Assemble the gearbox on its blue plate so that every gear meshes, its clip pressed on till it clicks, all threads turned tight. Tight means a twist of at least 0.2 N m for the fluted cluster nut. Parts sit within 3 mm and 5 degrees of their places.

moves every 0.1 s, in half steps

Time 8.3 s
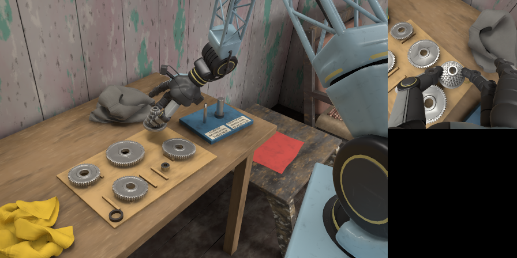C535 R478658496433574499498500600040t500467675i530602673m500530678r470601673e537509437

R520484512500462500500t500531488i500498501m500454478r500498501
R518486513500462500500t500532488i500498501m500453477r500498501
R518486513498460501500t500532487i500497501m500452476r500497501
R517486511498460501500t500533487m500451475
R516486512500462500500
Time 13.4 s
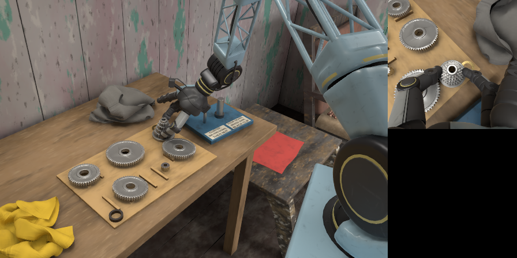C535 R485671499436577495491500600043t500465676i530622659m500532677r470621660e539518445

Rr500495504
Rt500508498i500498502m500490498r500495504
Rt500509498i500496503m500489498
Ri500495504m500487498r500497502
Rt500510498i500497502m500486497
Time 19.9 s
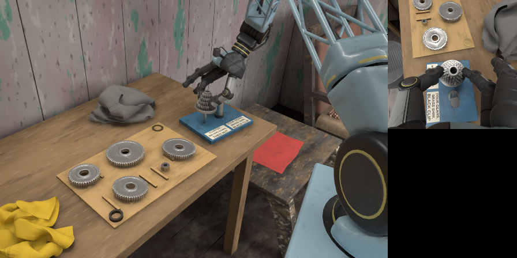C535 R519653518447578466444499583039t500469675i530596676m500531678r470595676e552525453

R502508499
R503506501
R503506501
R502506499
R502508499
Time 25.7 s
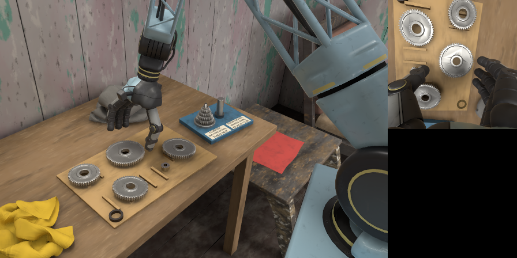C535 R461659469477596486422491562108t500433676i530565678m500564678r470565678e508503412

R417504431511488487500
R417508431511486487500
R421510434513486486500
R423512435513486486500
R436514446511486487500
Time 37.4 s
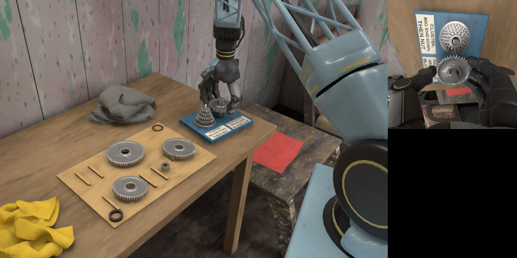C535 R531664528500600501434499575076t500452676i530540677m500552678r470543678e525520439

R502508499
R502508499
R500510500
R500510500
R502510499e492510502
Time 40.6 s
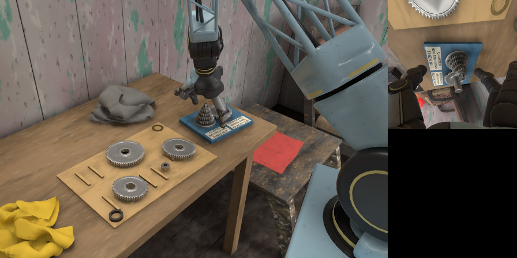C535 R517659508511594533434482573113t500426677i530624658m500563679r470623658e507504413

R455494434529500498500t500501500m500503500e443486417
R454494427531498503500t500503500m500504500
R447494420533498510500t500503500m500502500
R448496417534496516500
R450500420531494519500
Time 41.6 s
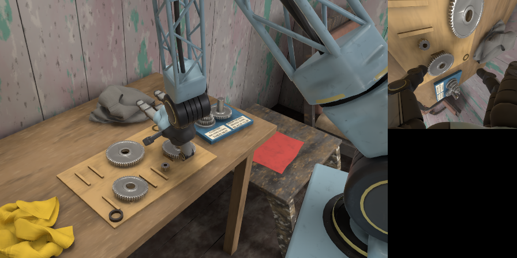C535 R489657465481576562445439557118t500428676i530624658m500570678r470625657e501494390

R452504433461494512500
R451504436459494504500
R451506436459494500500
R446510431458498493500
R445512432459500488500
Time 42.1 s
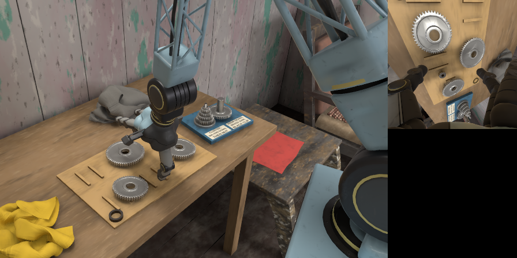C535 R476659446477592533444460573118t500428676i530624658m500570678r470625657e514486394

R450514438463500482500
R459514450467500477500
R470512466472500479500
R479512478476500481500
R489510488482500485500
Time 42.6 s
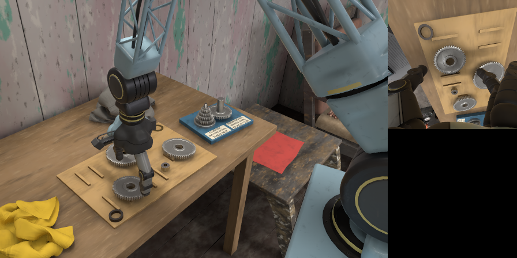C535 R466663434494600506441491580118t500428676i530624658m500570678r470625657e507491392

R492510493488500491500
R495510496493502495500
R497510499495502496500
R497506499
hold
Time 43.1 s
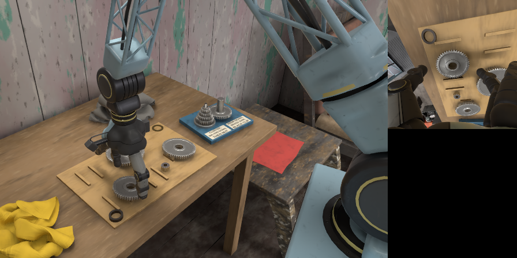C535 R465666432500600500441500581118t500428676i530624658m500570678r470625657e503494394

hold
hold
Rt500501500m500499500
R500504500500502500500t500504500m500496500
R501510502500504500500
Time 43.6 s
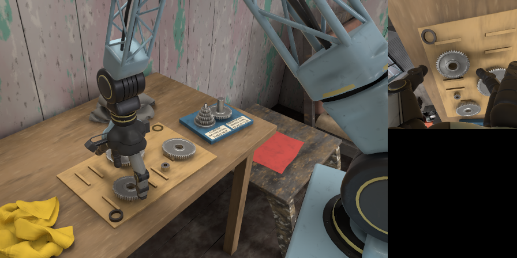C535 R465666432500600500442500581115t500430676i530624658m500568678r470625657e503495394

R501512502500506500500t500504500m500496500
R501512502500506500500m500496500
R498510501500506500500t500502500
R498510501500506500500t500503500
R500512500t500505500i500500499m500491500r500498501
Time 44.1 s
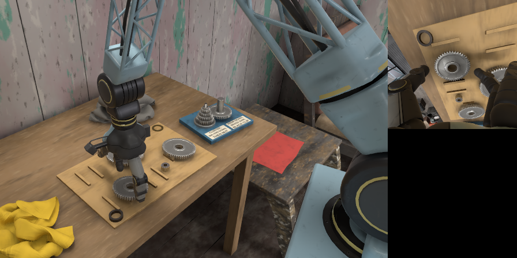C535 R465669433500600500446500584106t500433676i530624658m500563678r470625657e501497395

R500512500501502502500t500499500i500501499m500500499r500499500
R500512500t500499500m500499500r500501500
R501510502500502500500t500500499m500504500
R501512502t500501500i500504497
R500510500
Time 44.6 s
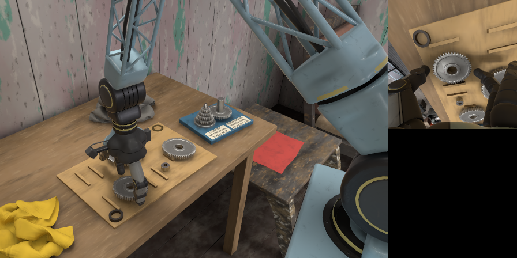C535 R465673433500600500447500585105t500434676i530624658m500562678r470625657e500499397

R500508500i500501498
R500508500i500501499
R500508500
R500506500
R500504500
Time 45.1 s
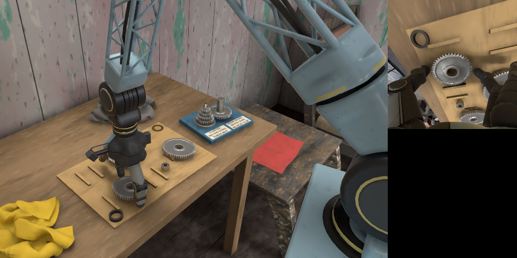C535 R465674433500600500447500585105t500434676i530625656m500563678r470625657e499500397

R500504500
R500504500
R500500500
hold
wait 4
R502498499t500502500m500499500
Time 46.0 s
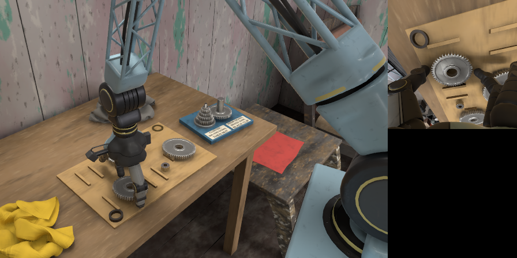C535 R465675433500600500447500585105t500434676i530625656m500563678r470625657e498501398

Rt500505500m500495500
Rt500508500m500492500
Rt500511500m500490500
Rm500489500
Rt500507500m500500499
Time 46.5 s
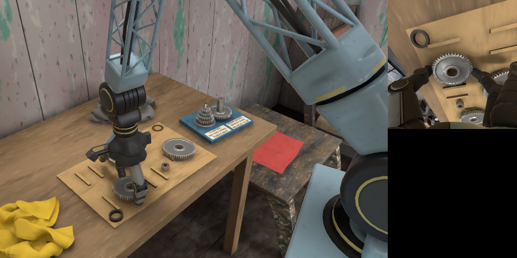C535 R465675433500600500447500585089t500443676i530625656m500555678r470625657e499501398

Rt500508500i500496503m500479498r500497503
Rt500523498i500493506m500457491r500493506
Rt500535494i500493506m500440482r500493506
Rt500536493i500492506m500443482r500492506
Rt500541491i500492506m500441480r500492506
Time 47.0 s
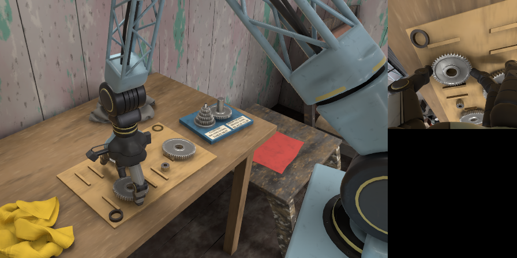C535 R465675433500600500447500585085t500443676i530617663m500552678r470618662e499501398

Ri500492506m500441480r500492506
R500498500i500492505r500492506
R500492500t500540492i500492505r500492506
R503484501i500492505r500492505
R507474508i500492505r500492505
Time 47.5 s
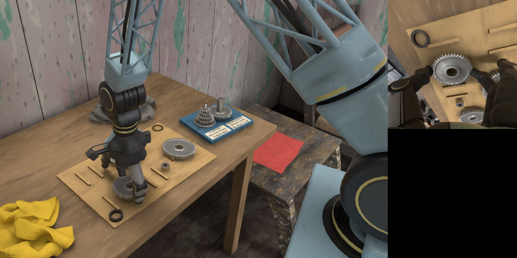C535 R465673433500600501447499585085t500444676i530605671m500552678r470611668e499499397

R513468520i500492504r500492505
R527464540r500492505
R538460557i500496502m500440480r500492504
R549460573501498497500i500496501
R555464584503496496500
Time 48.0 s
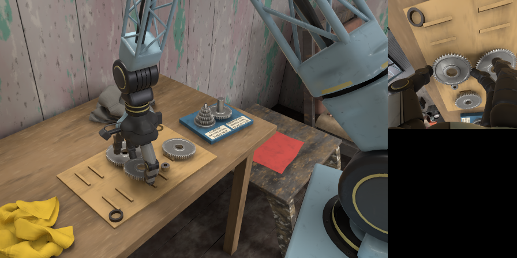C535 R473664445500600500447500585085t500444676i530596676m500552678r470599675e508494400

R560468588503494496500r500496502
R561470590
R562472589503496496500
R561474590503496496500
R561476590504494498500
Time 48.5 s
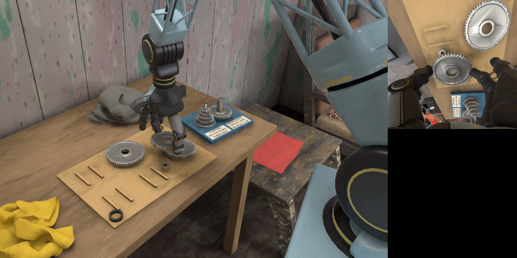C535 R489657468503600502443500582085t500443676i530594676m500552678r470595676e519493409

R561476592504494498500
R562478589
R560478588503496496500
R561480592503496496500
R561482592503496496500
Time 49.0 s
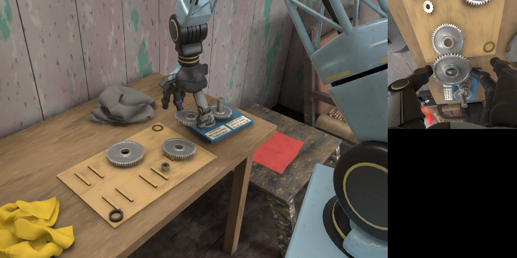C535 R506652493505600504440500580085t500443676i530594676m500552678r470595676e528495419

R563486591504496498500
R561486590504494498500
R562488589504494498500
R560492588504496498500
R553498576504496498500
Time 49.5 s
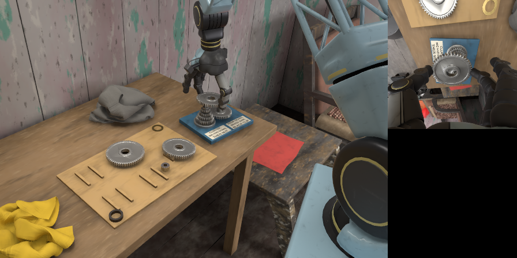C535 R522649517507600506436499577085t500443676i530594676m500552678r470595676e537501431

R543502563503496496500
R529504545504496498500
R519508531504496498500
R511510517
R507508508
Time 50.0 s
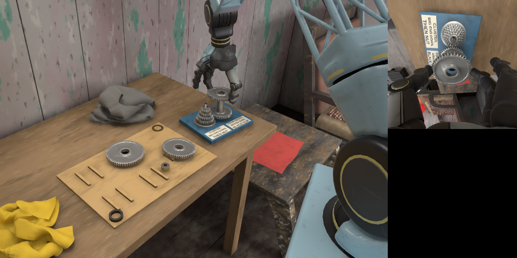C535 R530652528508599508433500575085t500443676i530594676m500552678r470595676e541507437

R504504503
hold
hold
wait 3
R500500500
R500506500
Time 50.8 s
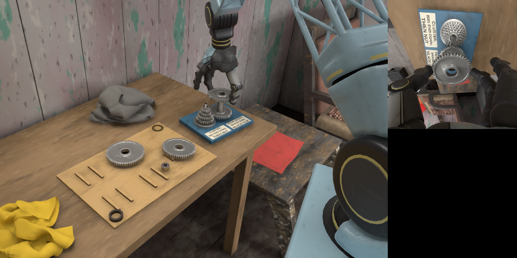C535 R530653529508599509434499575085t500443676i530594676m500552678r470595676e541508438

R500508500
R500506500
R501504497
R501504497
R499506498
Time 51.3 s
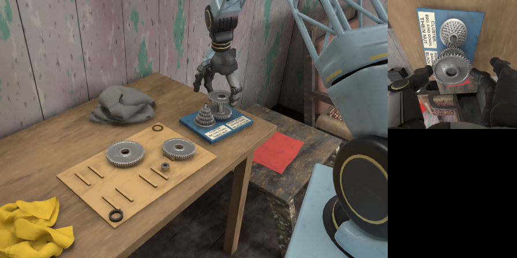C535 R530655529508599509434499575085t500443676i530594676m500552678r470595676e540509439

R500508500
R500510500
R502508499
R502508499
R500508500
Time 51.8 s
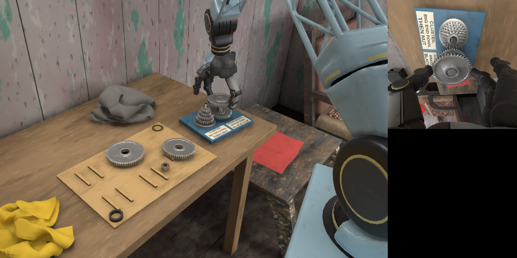C535 R530658529508599508433499575085t500443676i530594676m500552678r470595676e540511440

R500508500
R500508500
R502508499
R502510499
R502510499
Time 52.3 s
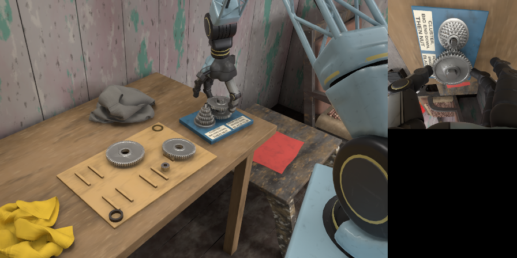C535 R530661529508599508434499575085t500443676i530594676m500552678r470595676e540512441

R500510500
R500510500
R502510499
R502508499
R502508499
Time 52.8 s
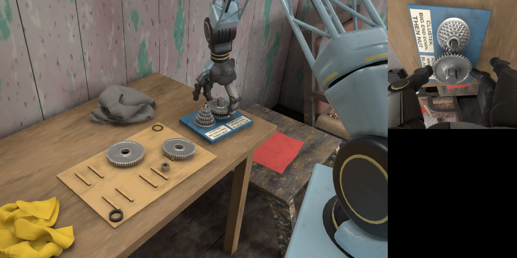C535 R530664529508599508434499575085t500443676i530594676m500552678r470595676e539514442

R500510500
R500510500
R502510499
R502508499
R502506499
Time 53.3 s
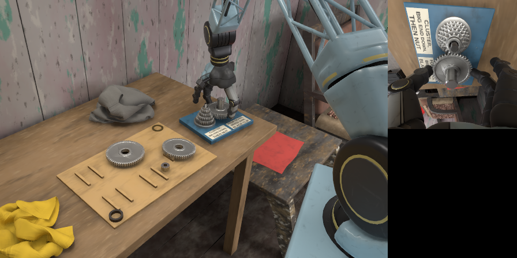C535 R530667529508599509434499575085t500443676i530594676m500552678r470595676e539516443

hold
R500498500
hold
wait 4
R502498499t500535493m500448485
Rt500515499m500477498
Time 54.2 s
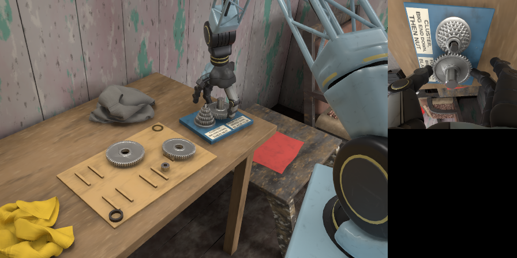C535 R530667529508599509434499575085t500443676i530594676m500552678r470595676e539516443

Rt500499500m500500501
R500494500
R500486500t500499500m500500499
R499476498
R492472486504500498500t500497500i500504498m500502499r500504498
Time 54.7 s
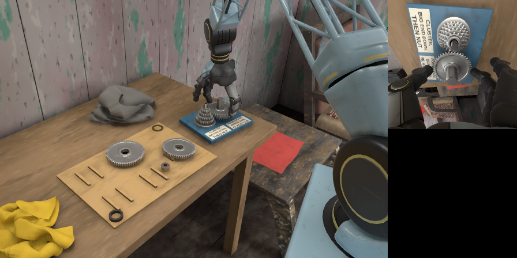C535 R531664529508599509434499575089t500442676i530594676m500554678r470595676e539514442

R481472474507500501500t500492500i500510495m500507500r500510495
R472478461518498504500t500486500i500515492m500514500r500517491
R470484453528498505500t500482500i500520488m500516500r500516490
R465490440533498510500t500483500m500515500r500517488
R455494431536498512500i500511493m500509500r500513490
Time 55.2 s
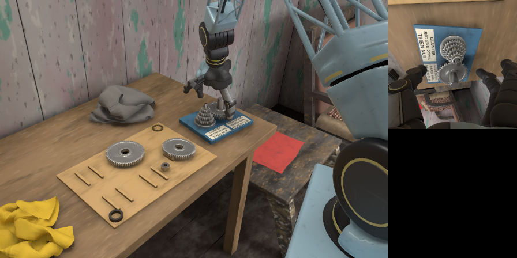C535 R523659518504596527433483572123t500424677i530614665m500571678r470614666e533502429

R456498428535498515500t500495499i500507495r500510492
R453500426533496518500t500500499i500507495
R454502425526496522500i500505496
R450504420517494523500t500502500r500501499
R448506421498494517500t500502500r500501499
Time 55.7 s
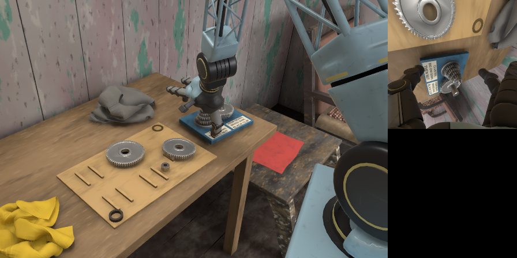C535 R511659499487585551437453562131t500421676i530624658m500575678r470624658e528494418

R449510428478496510500t500502500i500502498
R455512443464496501500
R462512455460498494500r500502498
R470512466459498488500
R477512474462498484500
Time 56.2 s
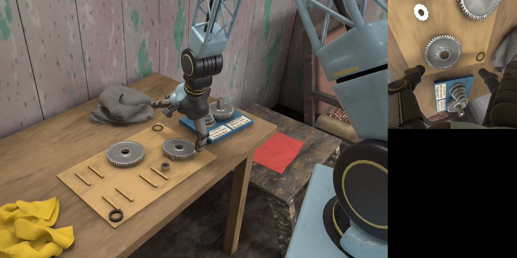C535 R499662483487596526436471571129t500423676i530623659m500575678r470623659e533493420

R482510485466500484500
R488510491472500486500
R493508495477500487500r500503497
R496506497484500491500
R496508497490500494500
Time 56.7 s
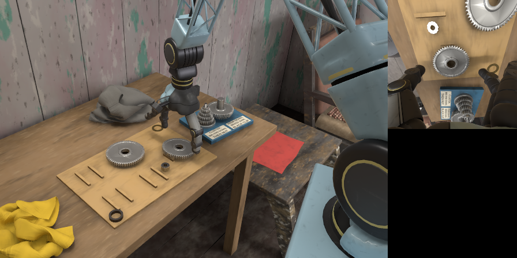C535 R497665480498600503434496575129t500423676i530623659m500575678r470623659e530498424

R498508496494500497500
hold
R500502500
hold
hold
Rt500502500i500502498m500498500r500502498
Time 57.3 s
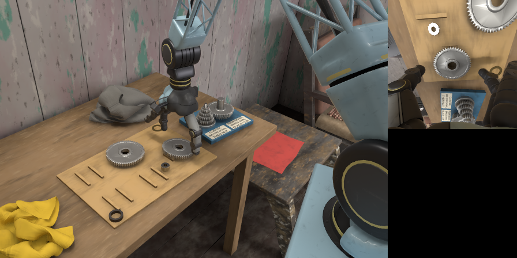C535 R496666480500600500434500575128t500423676i530623659m500575678r470622659e529500425

R500504500500502500500t500505500m500495500
R500510500500506500500m500495500
R500512500500506500500m500495500
R500510500500506500500t500502500
R500510500500508500500t500502500
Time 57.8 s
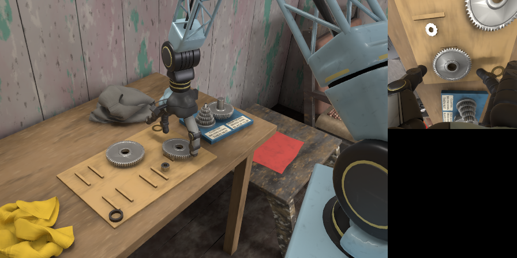C535 R496668480500600500437500577118t500427676i530622660m500569678r470621660e528502426

R500512500t500500501m500495501
R500512500500504500500t500508501i500500499m500484501r500501499
R502510499t500502500i500503497m500501500r500503497
R501510497i500505496r500505496
R499512498i500505496
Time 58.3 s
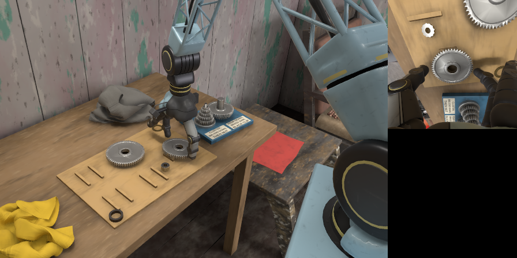C535 R496671479500600500440500580110t500431676i530621660m500565679r470621660e526503427

R500512500500502500500i500504496r500504496
R500512500i500501499m500501500r500501499
R500508500i500501499
R498506501i500503497
R500506500
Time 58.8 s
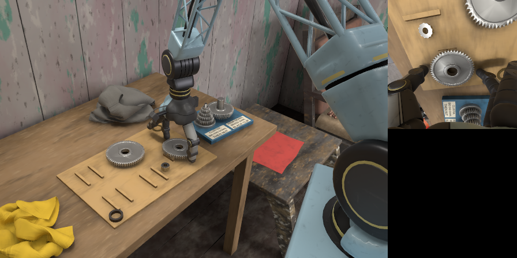C535 R496674480500600500440500580114t500431676i530623659m500568678r470625657e525505428

R500506500
R500504500
R500504500
R500506500
R500500500
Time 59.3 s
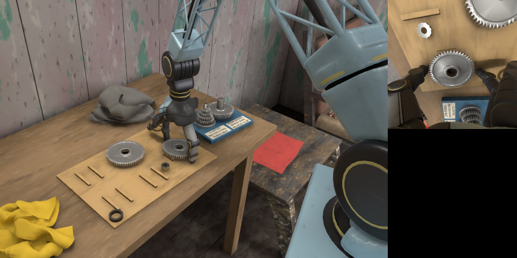C535 R496675480500600501440499580114t500430676i530622659m500568678r470625657e525506429

hold
hold
hold
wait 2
R499498498t500501500i500502498m500499500
Rt500504500m500495500
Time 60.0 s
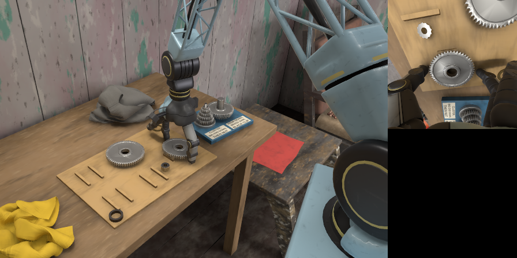C535 R496675479500600500440500580114t500431676i530622660m500568678r470625657e525506429

R500498500t500508500m500492500
Rt500511500i500503497m500490500
Rm500489500
Rt500495500m500496500
Rt500509500i500502498m500478499r500497503
Rt500525499i500499501m500456493r500493506
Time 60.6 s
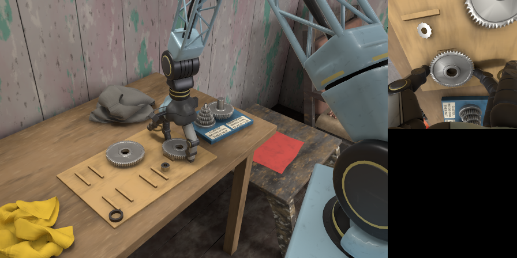C535 R496674480500600500440500580099t500436676i530620661m500558678r470625657e525506428

Rt500540495i500495504m500441484r500493506
Ri500493505m500443485r500492506
Rt500544493i500492506m500440482r500492506
Ri500492506r500492506
R500498500501500502500i500492505r500492505
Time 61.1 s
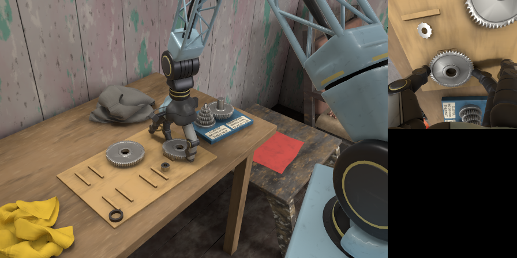C535 R496675480500600500440500580095t500437676i530612668m500556678r470613667e525506429

R500490500i500495503r500492505
R500482500r500492505
R501468502i500496502r500492505
R505456504
R511438517i500495503
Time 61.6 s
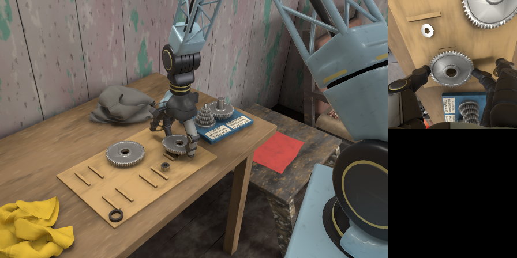C535 R496669480499600501440499580095t500438676i530603672m500556678r470601674e527502426

R521428530501498497500i500495502
R535428552
R545434566503496496500
R556446581503496496500i500496502
R556458586503496496500
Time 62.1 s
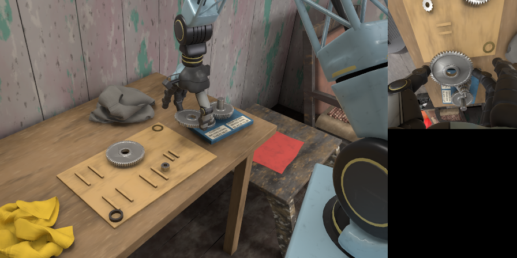C535 R506652494501600502438499578095t500438676i530598675m500556678r470600675e536495424

R560470588502498495500
R561478590503498496500
R562486589503496496500
R560494586503496496500
R551502577503496496500
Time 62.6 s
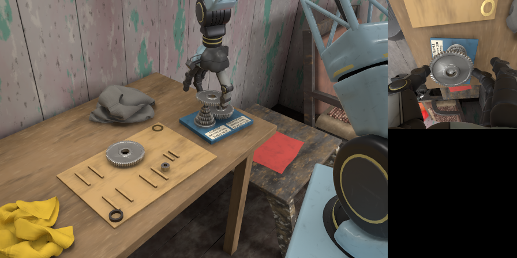C535 R522648518505600503436501577095t500437676i530595677m500556678r470600675e544501433

R542508561504496498500
R530510543505498497500
R520512528504498495500
R508512514
R503510505
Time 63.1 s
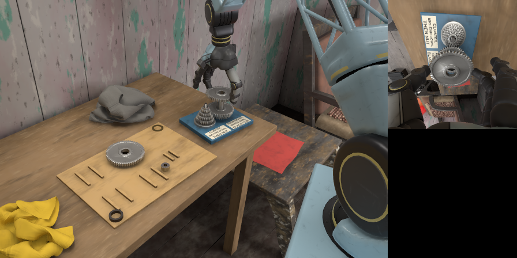C535 R530652529508600505434501575095t500437676i530595677m500556678r470600675e546508440

R503502501
R500498500
hold
hold
hold
R501500497502500499500
